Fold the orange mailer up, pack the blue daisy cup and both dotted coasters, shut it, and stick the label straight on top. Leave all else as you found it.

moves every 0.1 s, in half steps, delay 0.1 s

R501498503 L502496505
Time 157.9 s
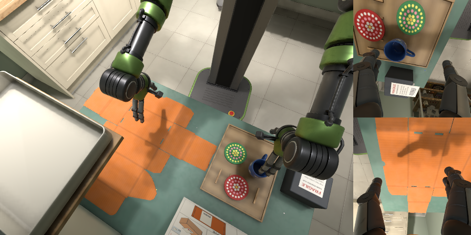C566 R464653332500600500464500407126t500425646i512574647m488574647e490566390 L572653283500600500536500593126t500575645i512426647m488426647e592552336

hold
L502494505
hold
hold
hold
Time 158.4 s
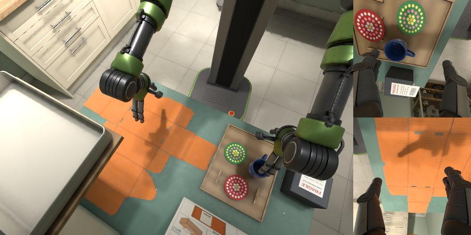C566 R464653332500600500464500407126t500425646i512574647m488574647e490566390 L571653283500600500536500593126t500575645i512426647m488426647e591550335

hold
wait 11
R503498504498502499500t500501500i500499500m500499500 L503494504497498501500t500499500i500501500m500501500
R506504501493514501500t500509500i500491500m500491500 L496486485491490504500t500491500i500509500m500509500
R511510501487526503500t500512500i500488500m500488500 L491480464483480507500t500488500i500512500m500512500
R515512501486536502500t500511500i500489500m500489500 L488476452479472512500t500489500i500511500m500511500
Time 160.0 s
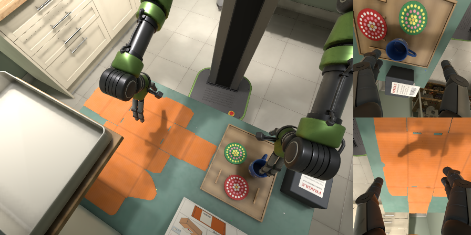C566 R464653332500600498461498408120t500431646i512568647m488568647e490566390 L571652281499600498533503594121t500570646i512432647m488432647e592553337

R517512502484540501500t500510499i500490499m500490499 L492482454479468512500t500489500i500511500m500511500
R517508502485540499500t500511500i500489500m500489500 L500496473483462512500t500489500i500511500m500511500
R518506504485540499500t500511500i500489500m500489500 L506508492490456511500t500489500i500511500m500511500
R520504505486542497500t500512500i500488500m500488500 L511516510494454513500t500489500i500511500m500511500
R521502508487542496500t500511497i500489496m500489496 L513518518496452512500t500489497i500511496m500511496
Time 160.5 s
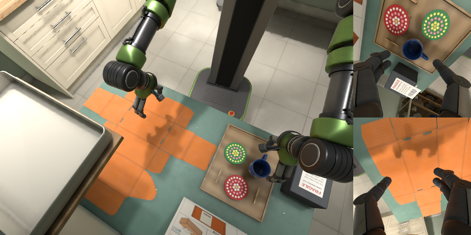C566 R467656331497599488436489424086t500448646i512551647m488551647e493573399 L570651274494599485505516599086t500552646i512449647m488449647e597558341

R521498511487542494500t500511492i500489491m500489491 L515516523498452513500t500489493i500511492m500511492
R521496511488542492500t500513485i500487485m500487485 L515510528500452513500t500488486i500513485m500513485
R523492512491542491500t500512487i500489488m500489488 L513506531502454514500t500488486i500512487m500512487
R525490512492540489500t500511492i500490493m500490493 L514502536504454515500t500489491i500511492m500511492
R528488516493540487500t500501500i500500499m500500499 L514498540505456516500t500489496i500509497m500509497
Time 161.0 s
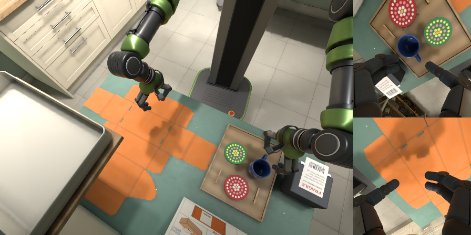C566 R472655333497598481415487449046t500468631i512531632m488531632e497578409 L573654278491598482469515594047t500533632i512469632m488469632e604569351

R530486517492540485500t500507497i500494498m500494498 L514494545507456517500t500495497i500503498m500503498
R531482518493540483500t500505499i500496499m500496499 L511490550509456518500t500497500i500503500m500503500
R533478519493540483500t500509496i500494498m500494498 L509484554511456519500t500494498i500505499m500505499
R534476521495538482500t500515493i500489496m500489496 L509478558513456520500t500487494i500510497m500510497
R538472523496538480500t500502499i500498499m500498499 L506472563512458521500t500497499i500502500m500502500
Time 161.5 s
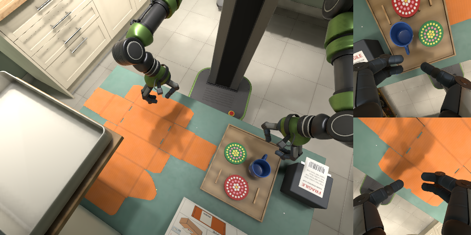C566 R479652336501597476403495477030t500477628i512524630m488524630e501583419 L575652288484597484439503579029t500523628i512477630m488477630e610578365

R539470524498538477500t500496502i500501501m500501501 L506468565513462522500t500504502i500498501m500498501
R541466525498536477500 L504464569514464521500t500507504
R540462527499536475500t500496502 L502460568516468521500
R542460528499534475500i500501501m500501501 L500458567514470521500
R544458529500532473500 L499456564514474521500
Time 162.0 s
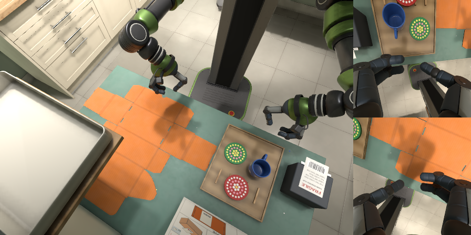C566 R487644340510596474401512505030t500476629i512523630m488523630e506586430 L576644302473596488420485558029t500524629i512478630m488478630e615584382

R545456527501530471500 L499454564515476519500
R543454526501526471500 L497454564515480519500
R541456525500524473500 L497456559514482516500
R529468519500516482500 L497468541510488512500
hold
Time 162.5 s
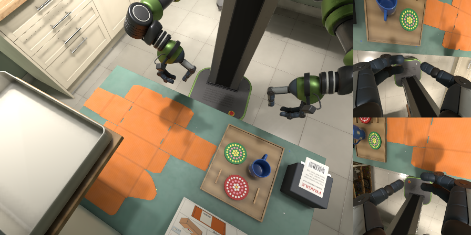C566 R497635345523593470408531525030t500476629i512523631m488523631e512587440 L575635315463593493415469542030t500524629i512477630m488477630e617587397

hold
hold
hold
B500499500
L500498504 B502493497
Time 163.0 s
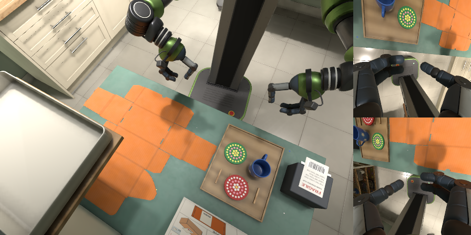C566 R498634346525592470409533527030t500476629i512523631m488523631e513587441 L575634317461592494415467540030t500524629i512477630m488477630e617587399

B504481493
B508467488
R489502504499500497500 B510454483
B512445479
B513439477
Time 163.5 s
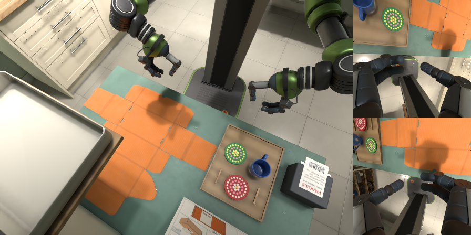C566 R480634351523592469410533530030t500476629i512523631m488523631e501587445 L556634319461592496417466543030t500524629i512477630m488477630e604587400

B514438477
B513440478
B511447480
B509456483
B507469488
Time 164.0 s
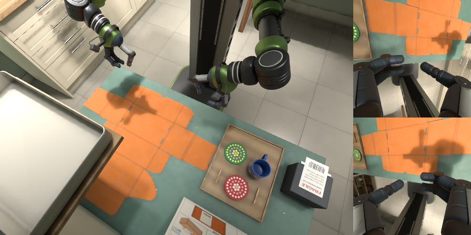C566 R442634364522592467413534537030t500476629i512523631m488523631e471587456 L515634326461592499420467550030t500524629i512477630m488477630e570587403

B504482493
hold
hold
hold
hold
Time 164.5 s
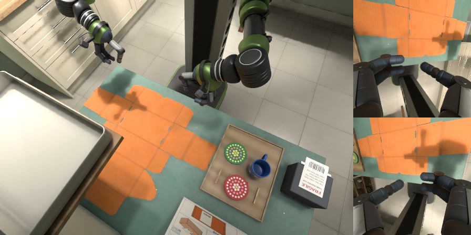C566 R435634367521592467414533538030t500476629i512523631m488523631e462587460 L507634328461592499421467551030t500524629i512477630m488477630e560587404

hold
hold
hold
hold
hold
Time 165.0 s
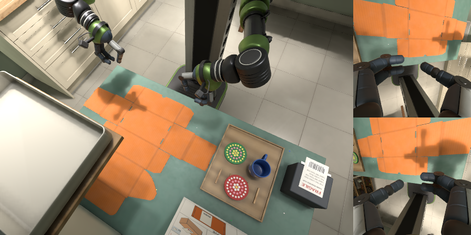C566 R434634367521592467414534538030t500476629i512523631m488523631e462587460 L506634328461592499421467551030t500524629i512477630m488477630e560587404

hold
R502502501 L502502501
R499514502e498514499 L499514502e499514497
R499530502e498532499 L499530502e499532497
R499548502e500548500 L499548502e500548500
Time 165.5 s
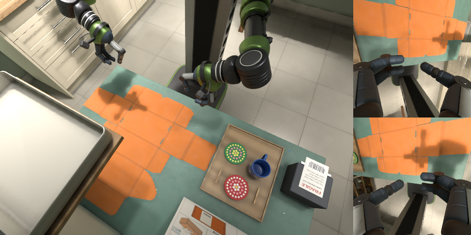C566 R434635367521592467414533538030t500476629i512523631m488523631e462587460 L507635328461592499421467551030t500524629i512477630m488477630e560587404

R501560503e500554500 L501560503e500554500
R502562501e498554499 L502562501e500554500
R502560501e498554499 L502560501e500554500
R502554501e498554499 L502552501e501554498
R501552503e500554500 L501552503e500554500
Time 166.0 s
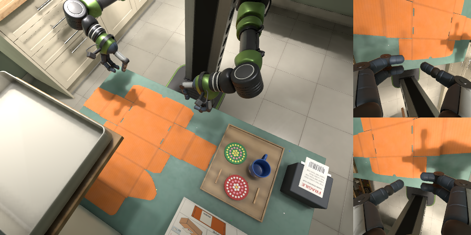C566 R434648367521592467414533538030t500476629i512523631m488523631e462598460 L507648328461592499421467551030t500524629i512477630m488477630e560598404

R501552503e500554500 L501552503e500554500
R501552503e500554500 L501554503e500554500
R501550503e498554499 L501550503e501554498
R501542503e498554499 L502542501e501554498
R499528502e498542499 L501528503e501542498
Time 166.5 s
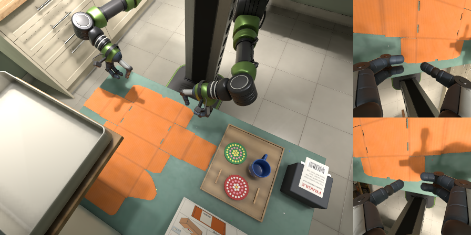C566 R435659367521592467414533538030t500476629i512523631m488523631e462610460 L507659328461592499421467551030t500524629i512477630m488477630e560610404

hold
L499502502
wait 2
R502500501
hold
R500514496504500497500 L497514496504500497500
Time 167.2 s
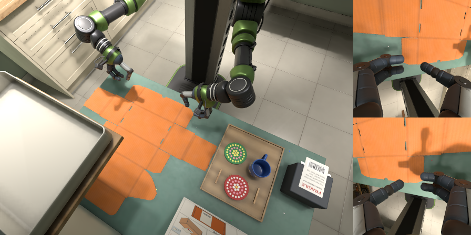C566 R434662367521592467414533538030t500476629i512523631m488523631e462615460 L507662328461592499421467551030t500524629i512477630m488477630e560615404

R495542488513500493500 L490542488513500493500
R490568479521500490500 L484568479521500490500
R487582473524502487500 L479582474524500487500
R487580473523502489500 L479580474521500488500
R492570480518502491500 L482570482518500491500
